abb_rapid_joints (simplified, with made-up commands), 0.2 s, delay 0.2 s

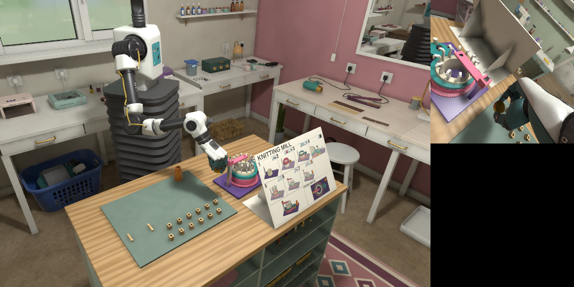R joints 13 26 96 17 -73 15, 502 -387 944, 0 0 -100, 98 -22 0, 13, tips 15 26 124, 16 64 126, 6 44 63, -10 42 56, -22 42 51. Torso joints 446. Base. Camera 753 -1387 1672, -22 83 -51, 96 27 2
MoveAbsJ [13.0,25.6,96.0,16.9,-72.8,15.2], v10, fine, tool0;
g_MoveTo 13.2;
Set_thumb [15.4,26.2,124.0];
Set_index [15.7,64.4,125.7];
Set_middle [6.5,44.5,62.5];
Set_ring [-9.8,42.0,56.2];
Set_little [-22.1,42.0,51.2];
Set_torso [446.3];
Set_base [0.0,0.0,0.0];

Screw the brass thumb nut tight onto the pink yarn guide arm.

MoveAbsJ [22.0,17.6,97.8,8.3,-84.4,16.0], v200, fine, tool0;
g_MoveTo 0.0;
Set_thumb [15.9,37.6,120.9];
Set_index [17.1,52.4,122.1];
Set_middle [6.5,44.5,62.4];
Set_ring [-10.8,42.8,55.4];
Set_little [-21.6,41.6,51.4];
